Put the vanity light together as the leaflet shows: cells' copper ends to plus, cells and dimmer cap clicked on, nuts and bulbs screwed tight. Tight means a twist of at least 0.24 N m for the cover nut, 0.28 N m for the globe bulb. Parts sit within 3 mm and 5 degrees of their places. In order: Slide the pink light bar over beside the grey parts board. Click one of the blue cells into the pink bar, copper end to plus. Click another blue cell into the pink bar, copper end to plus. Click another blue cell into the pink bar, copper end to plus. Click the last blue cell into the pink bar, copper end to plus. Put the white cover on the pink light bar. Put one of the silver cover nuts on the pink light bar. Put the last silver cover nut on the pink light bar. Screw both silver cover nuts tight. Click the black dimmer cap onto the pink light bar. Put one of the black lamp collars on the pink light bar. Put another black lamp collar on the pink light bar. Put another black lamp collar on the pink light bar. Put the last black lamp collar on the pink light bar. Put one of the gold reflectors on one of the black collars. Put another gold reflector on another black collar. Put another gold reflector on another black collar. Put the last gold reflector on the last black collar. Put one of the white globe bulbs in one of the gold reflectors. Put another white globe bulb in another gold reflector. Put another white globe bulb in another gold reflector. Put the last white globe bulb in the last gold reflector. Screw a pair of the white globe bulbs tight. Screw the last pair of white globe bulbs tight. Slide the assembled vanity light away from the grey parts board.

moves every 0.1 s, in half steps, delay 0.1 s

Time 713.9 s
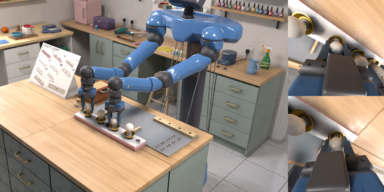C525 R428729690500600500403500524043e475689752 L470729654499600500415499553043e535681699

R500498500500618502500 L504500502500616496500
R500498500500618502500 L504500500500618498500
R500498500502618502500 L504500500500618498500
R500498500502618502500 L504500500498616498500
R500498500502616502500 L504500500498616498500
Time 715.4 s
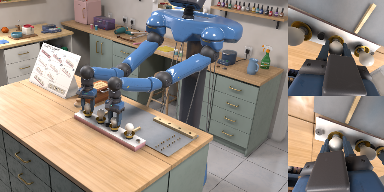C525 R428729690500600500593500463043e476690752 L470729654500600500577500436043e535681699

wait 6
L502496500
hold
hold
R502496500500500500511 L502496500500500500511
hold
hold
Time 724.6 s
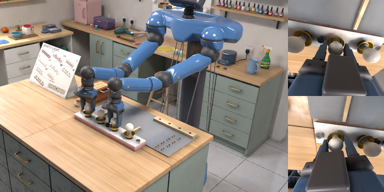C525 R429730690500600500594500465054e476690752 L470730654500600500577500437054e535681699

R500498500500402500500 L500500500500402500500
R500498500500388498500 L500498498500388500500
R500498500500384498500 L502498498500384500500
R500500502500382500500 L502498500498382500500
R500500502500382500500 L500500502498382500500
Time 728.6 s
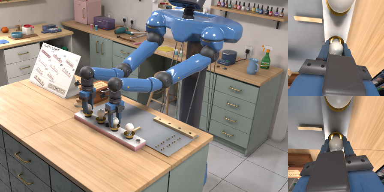C525 R429730690500600500438500422043e476690752 L470730654500600500415500447043e535682699

R502500502500592500500 L502500502502592498500
R502500500502592500500 L502500502500592500500
R502500500502590500500 L504500502500590498500
R502500502500590500500 L504500502500590498500
R502500502500592500500 L504500502502592498500
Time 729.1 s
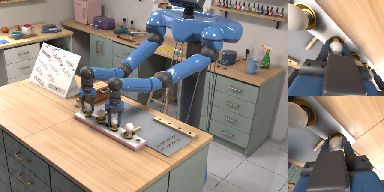C525 R428730690500600500400500497043e476690752 L470730654499600500405499530043e535682699

R502500502500592500500 L504500502500592498500
R502500502500592500500 L504500502500592498500
R502500502500590500500 L504500502500592498500
R502500502500590500500 L504500502500592498500
R502500502502592500500 L504500502500590498500
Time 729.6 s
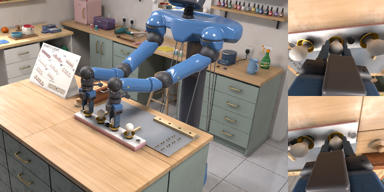C525 R428730690500600500433500575043e476690752 L469730654499600500462500593043e535681699

R502500502502592500500 L504500502500590498500
R502500502500590502500 L504500500500592498500
R502500502502590502500 L504500500500594498500
R502500500502592500500 L504500500500598500500
R502500500502594500500 L502500500500592500490
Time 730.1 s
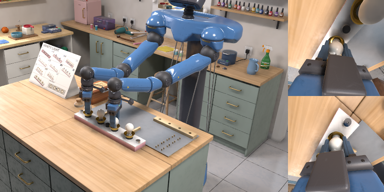C525 R428730690500600500513500599043e476690752 L470730654500600500545500589045e535681699

R502500500502600500500 L502500502500556500490
R502500500500592500490 L500500502500522500490
R500500500500556500490 L500500504
R500500502500522500490
L500500504500504500504
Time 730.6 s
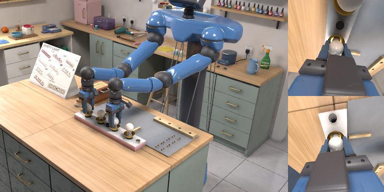C525 R429730690500600501564500577043e476690752 L470730653500600500565500576043e536681699

hold
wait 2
R498500502500506500504
hold
hold
L500498502500500500500
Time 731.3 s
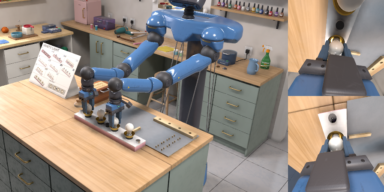C525 R429730690500600501564499576043e476690752 L470730653500600500565500576043e536681699

hold
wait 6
R498498502500504502525 L500498502500500500525
hold
hold
R500498502498504500500
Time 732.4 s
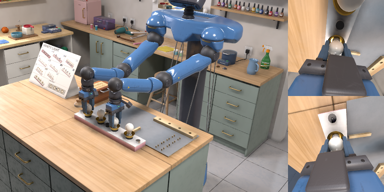C525 R429730690500600501565499576043e476690752 L470730653500600500565500576051e536682699

hold
R500500502
R502500498 L502500498
R518498486 L518498486500504500500
R537494470 L535496471
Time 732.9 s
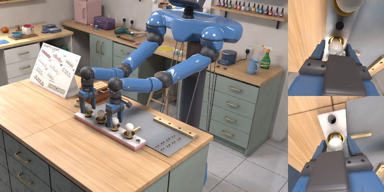C525 R430730689500600500566500575068e476690752 L471730653500600500566500575068e536683698

R559492452 L557494454
R573490437 L573492439
R568492443 L568492443
R555494457 L553494457
R533496473 L533496475
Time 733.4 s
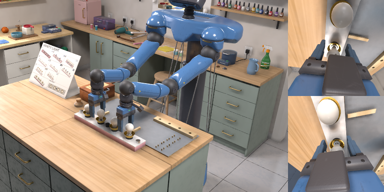C525 R447729675500600500566500575068e485685744 L488728639499600500566500575068e545689691

R518496486 L517496488
R509498495 L507496493
R504500496 L504498496
hold
hold
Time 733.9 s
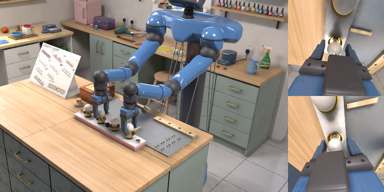C525 R449728673500600500566500575068e486683743 L490728637500600500566500575068e546690690

hold
hold
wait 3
L500500500
R500500502
hold
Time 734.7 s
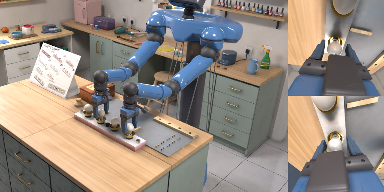C525 R449728673500600500566500575068e486683743 L490728637500600500566500575068e546690690

hold
hold
R500498498500456500486 L500500500500456500486
R500498498500412500500 L500500498500412500500
R500498498500398500500 L500498498500398500500
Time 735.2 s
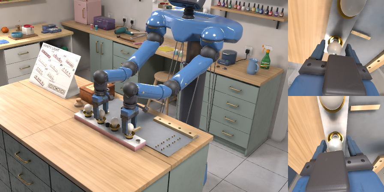C525 R449728673500600500539500592068e486683742 L490728636500600500538500592062e546689690

R500500500500398500500 L500498500500398500500
R500498500500396500500 L500500500500396500500
R500498500500396500500 L500500500500396500500
R500498498500398500500 L502500498500398500500
R500498498500396500500 L502500498500396500500
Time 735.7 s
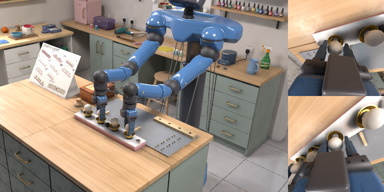C525 R449728672500600500445500583054e486682742 L490728636500600500445500583054e546689690

R500498500500396500500 L500498498500396500500
R500500500500404500483 L500498500500404500483
R500500500500440500500 L500500500500440500500
hold
hold
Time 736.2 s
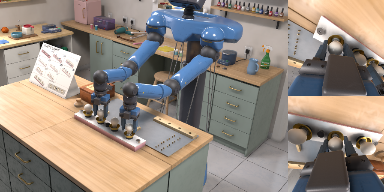C525 R449728672500600500405500532044e486682742 L490728636500600501405500532054e546688689

hold
hold
R500498502502508500492 L500498502498508500500
R500498502502542500500 L500498502500546500492
R500500502500580500500 L500498502500588500500
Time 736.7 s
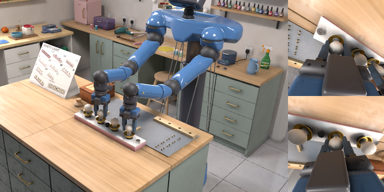C525 R449728672500600500410500545043e486681742 L490728635500600500411500545043e546688689

R498500502500598502500 L500498502500608500500
R498500502500600502500 L500498502500612500500
R498500502500600500500 L500498502500612500500
R498500502500602500500 L500498502500612498500
R498500502502602502500 L500498502500610498500
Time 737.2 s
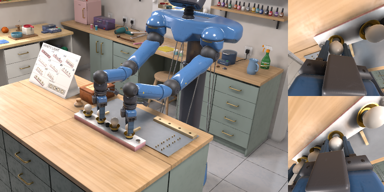C525 R449728672500600500484500599043e486681742 L490728636500600500495500600043e546689690

R498500502502600502500 L500498502502610500500
R498500502500600502500 L500500502502612500500
R498500502500600500500 L500498502502612500500
R498500502500602500500 L500498502502612498500
R498500502500602500500 L500500500500612498500
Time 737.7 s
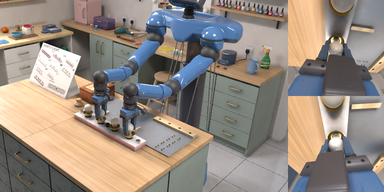C525 R449728672500600500571500570043e486681742 L490728636500600500584500554043e546689690

R500500502500600500500 L500500500500612498500
R500500502502600500500 L500500500500612498500
R500500502502600500500 L500500500500610498500
R500500502500594500500 L500498500500602498500
R500500502500558500500 L500498500500564498500
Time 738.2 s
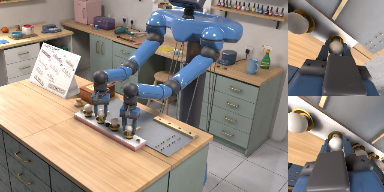C525 R449729672500600500599500484043e486681742 L490729636499600500589501455043e546689690

R500500502500520500500 L500498500500524498500
hold
hold
R500500502500500500511 L500498500500498498511
hold
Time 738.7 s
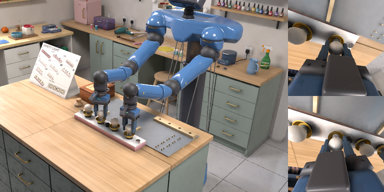C525 R449729672500600500597500475043e486681742 L490729636500600501584501446043e546688689

L500498500498500500500
hold
L500500502
R500498502
R500498500500492500500 L500500500500490500500
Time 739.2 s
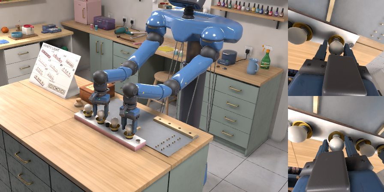C525 R449729672500600500597500475054e486682742 L490728636500600500584500445054e546689690

R500498500500450500500 L502500500500450500500
R500498500500406500500 L502498500500406500500
R502500500500386500500 L500498500500386500500
R502500500500382500500 L500500502500382500500
R500500500500382500500 L500500502500382500500
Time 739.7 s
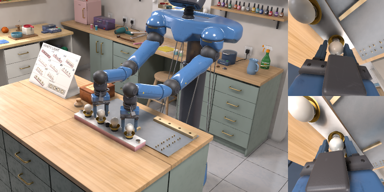C525 R449729672500600500585500553054e486681742 L490728636500600500597500524054e546688689

R500498500500382500500 L500500500498382500500
R500498500500384500500 L500498500498384500500
R500500502500384500500 L500498502500384500500
R500500502500382500500 L502498500500382500500
R500498500500382498500 L502500500500382500500
